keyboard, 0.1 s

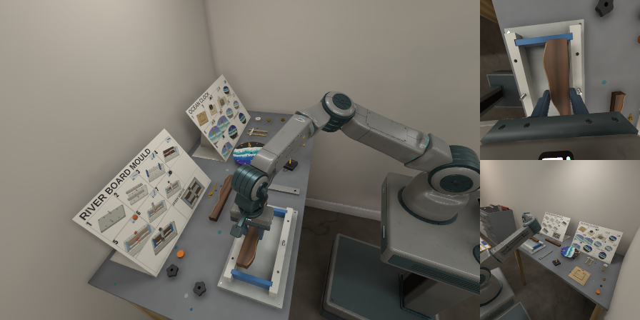R -15 601 342, -1 100 -1, -94 -1 34, 38. Base. Camera 704, -6 66 75, 100 9 0

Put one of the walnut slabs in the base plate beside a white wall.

> f1 x38
